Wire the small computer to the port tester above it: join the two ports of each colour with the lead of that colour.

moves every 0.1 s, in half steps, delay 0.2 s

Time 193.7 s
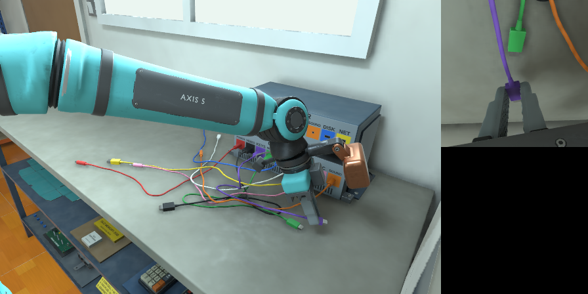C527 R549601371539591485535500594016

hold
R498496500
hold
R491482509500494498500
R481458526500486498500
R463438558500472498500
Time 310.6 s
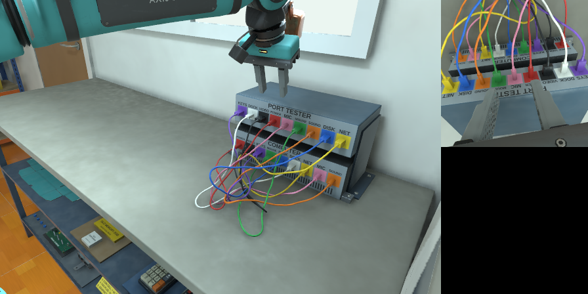C527 R525541409520593532416500554062

R471458470498492504500
R484478484498496502500
hold
hold
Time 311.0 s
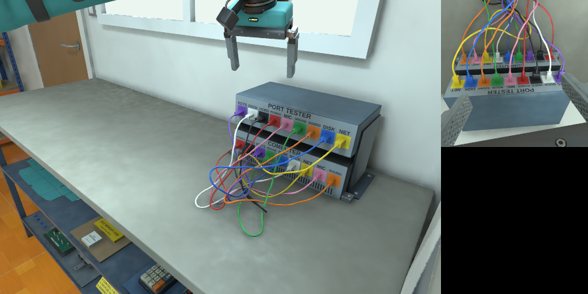C527 R518530401516594531412500547109

hold
hold
hold
hold
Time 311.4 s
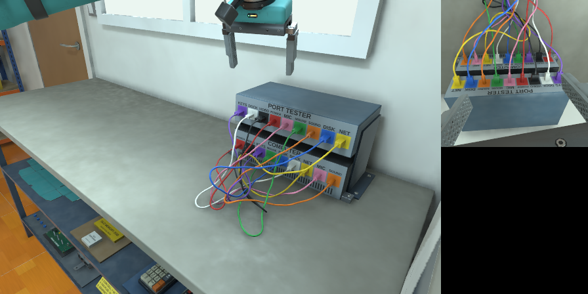C527 R518530401516594530411500546109

hold
hold
hold
hold
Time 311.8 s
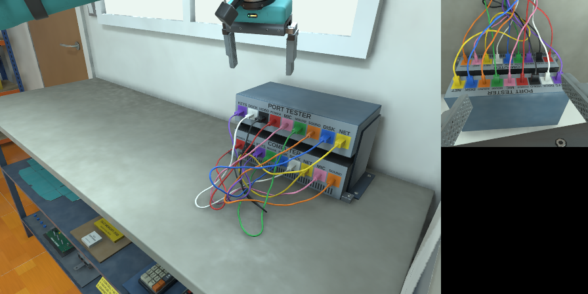C527 R518530401516594530411500546109

hold
hold
hold
hold
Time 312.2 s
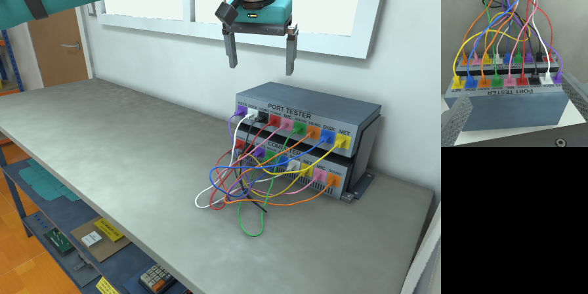C527 R518530401516594530411500546109

done
